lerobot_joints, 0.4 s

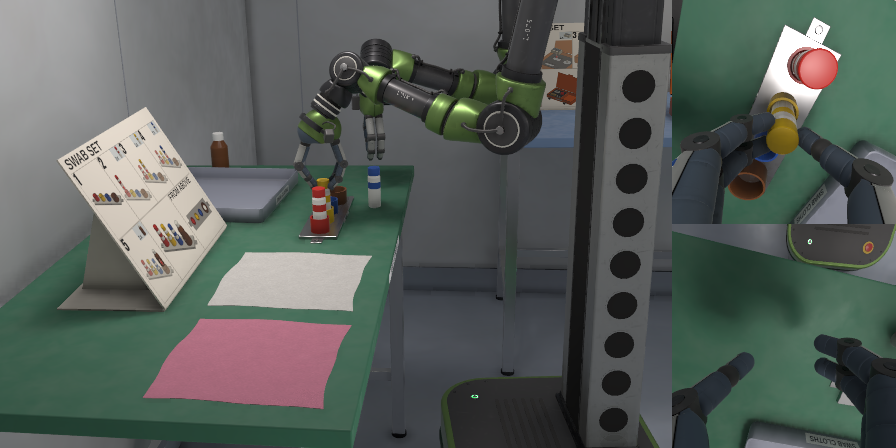R joints -12 -10 120 -42 -106 -102, 394 -230 89, 0 0 -100, -18 98 0, 53, tips 0 -36 145, 12 35 146, -12 35 146. L joints -27 4 106 -25 -79 -143, 503 54 95, 0 1 -100, 98 21 0, 18, tips 0 18 145, 12 -17 147, -12 -16 146. Torso joints 666. Base. Camera 408 1756 595, 4 -94 -33, -100 -3 -4
{"right_j1.pos": -11.6, "right_j2.pos": -10.2, "right_j3.pos": 120.0, "right_j4.pos": -41.9, "right_j5.pos": -105.6, "right_j6.pos": -102.0, "right_grip.pos": 42, "right_thumb_x.pos": 0.0, "right_thumb_y.pos": -35.5, "right_thumb_z.pos": 145.2, "right_index_x.pos": 11.5, "right_index_y.pos": 34.8, "right_index_z.pos": 146.3, "right_middle_x.pos": -11.5, "right_middle_y.pos": 34.8, "right_middle_z.pos": 146.3, "left_j1.pos": -27.4, "left_j2.pos": 4.0, "left_j3.pos": 106.2, "left_j4.pos": -25.1, "left_j5.pos": -78.8, "left_j6.pos": -142.5, "left_grip.pos": 14, "left_thumb_x.pos": 0.0, "left_thumb_y.pos": 18.3, "left_thumb_z.pos": 144.7, "left_index_x.pos": 11.5, "left_index_y.pos": -16.5, "left_index_z.pos": 146.5, "left_middle_x.pos": -11.5, "left_middle_y.pos": -16.1, "left_middle_z.pos": 146.4, "t1.pos": 666.0, "forward.pos": 0.0, "left.pos": 0.0, "turn_left.pos": 0.0}

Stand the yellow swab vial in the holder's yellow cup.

{"right_j1.pos": -20.9, "right_j2.pos": -14.2, "right_j3.pos": 125.4, "right_j4.pos": -41.2, "right_j5.pos": -103.3, "right_j6.pos": -107.2, "right_grip.pos": 43, "right_thumb_x.pos": 0.0, "right_thumb_y.pos": -35.8, "right_thumb_z.pos": 145.2, "right_index_x.pos": 11.5, "right_index_y.pos": 35.2, "right_index_z.pos": 146.4, "right_middle_x.pos": -11.5, "right_middle_y.pos": 35.2, "right_middle_z.pos": 146.4, "left_j1.pos": -27.5, "left_j2.pos": 4.0, "left_j3.pos": 106.5, "left_j4.pos": -25.1, "left_j5.pos": -79.1, "left_j6.pos": -142.6, "left_grip.pos": 17, "left_thumb_x.pos": 0.0, "left_thumb_y.pos": 21.2, "left_thumb_z.pos": 144.7, "left_index_x.pos": 11.5, "left_index_y.pos": -18.9, "left_index_z.pos": 146.7, "left_middle_x.pos": -11.5, "left_middle_y.pos": -18.5, "left_middle_z.pos": 146.6, "t1.pos": 665.8, "forward.pos": 0.0, "left.pos": 0.1, "turn_left.pos": 0.0}
